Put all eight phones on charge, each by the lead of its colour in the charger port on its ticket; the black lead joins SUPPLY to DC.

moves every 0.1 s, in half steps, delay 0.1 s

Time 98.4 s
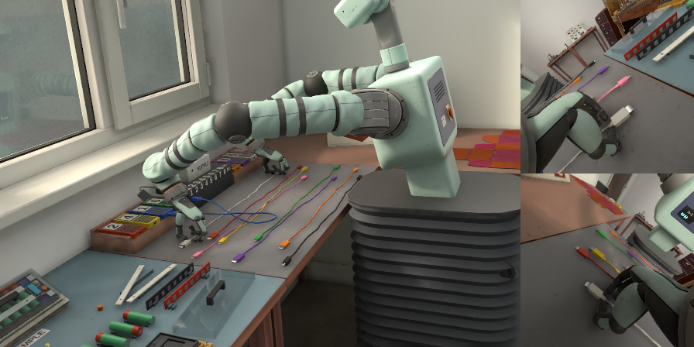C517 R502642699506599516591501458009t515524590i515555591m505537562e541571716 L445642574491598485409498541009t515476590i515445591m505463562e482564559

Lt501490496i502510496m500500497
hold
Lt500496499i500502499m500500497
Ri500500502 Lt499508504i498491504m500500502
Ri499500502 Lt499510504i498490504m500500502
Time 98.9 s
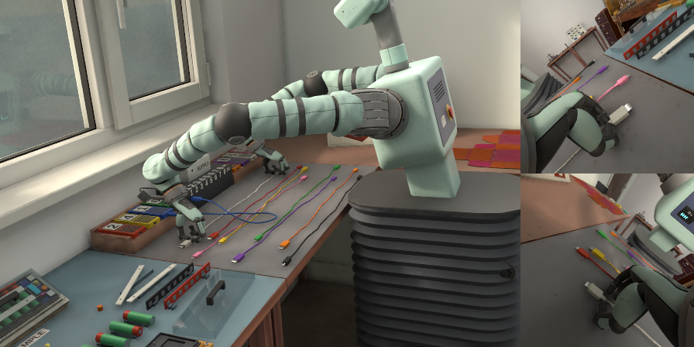C517 R502642699506599516591501458009t515524590i515555591m505537562e541571716 L445643574491598485409498542000t515468587i516453588m505463559e482564559

Ri499501502 Lt499511504i498490504m500500502
Lt499509503i499493503m500500502
R503498501t500501501 L503498501t499507502i499494502
Lt499506502i499495502
hold
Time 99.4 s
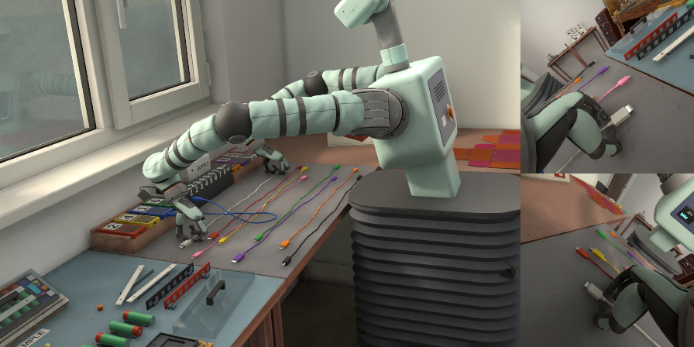C517 R502642699506599516591501458009t515524591i515554592m505537562e541571716 L445642574491598485409498542011t515477591i515444591m505463562e482564559

L502500499i499497502
Lt499502501
Ri500499501
Rt500505500i501494500 Li500499502
L502500499t500500501
R504500501t500504499i501494499
R504500501i501494499 L501502497t500499500i499499501
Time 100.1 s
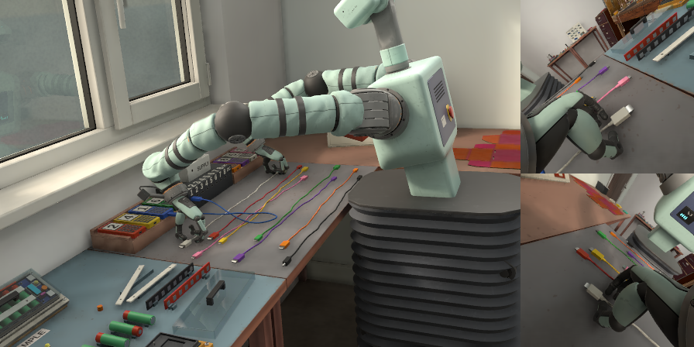C517 R502642699506599516591501458003t515527591i515551592m505537562e541571716 L445642574491598485409498541013t514479591i514443592m505463562e482563559

R504502501i500495500 Lt500499499i499500500
Rt500501500i500495500 Lt501498499
Rt500503500i500496500 Lt501498498i500501500
Rt500504501
Rt501507497i502493496 Lt500499500
